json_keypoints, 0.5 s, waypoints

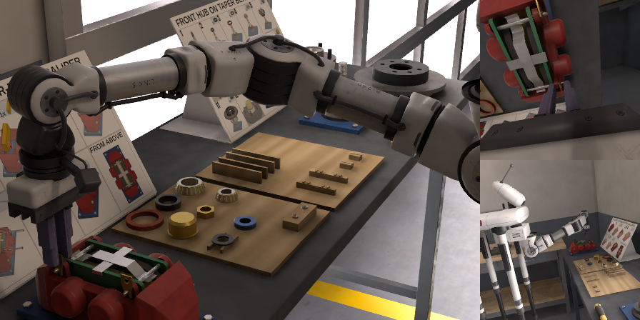R 694 430 999, 0 1 -100, -10 99 1, 16. Base. Camera -46 1046 1536, 53 -75 -40, -82 -58 0
{"arm": {"points": [694.4, 429.1, 1119.1, 695.9, 411.6, 999.0, 692.2, 447.8, 999.2]}, "base": [0.0, 0.0, 0.000]}

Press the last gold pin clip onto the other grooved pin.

{"arm": {"points": [693.6, 429.0, 1148.4, 696.4, 398.5, 1028.3, 690.0, 460.6, 1028.6]}, "base": [0.0, 0.1, 0.000]}
